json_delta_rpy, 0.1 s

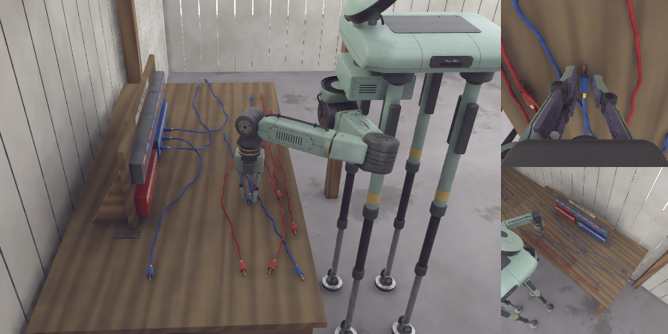R 533 229 36, 0 3 -100, 99 -13 0, 22. Base. Camera 605 1427 938, -5 -83 -56, -100 5 1

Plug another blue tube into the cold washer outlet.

{"arm": {"position": {"x": 0.6, "y": 0.3, "z": -3.8}}}
